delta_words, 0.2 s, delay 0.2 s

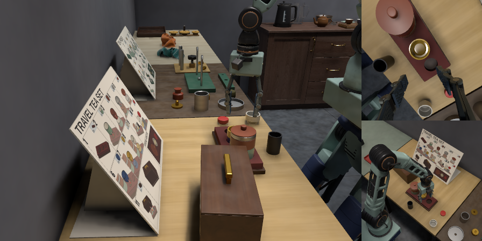R 197 398 923, -1 100 0, -96 0 27, 72. Base. Camera 518, 0 43 90, 100 0 0

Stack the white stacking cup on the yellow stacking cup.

R right 44 down 8 away 92 tipaway 0 open 1
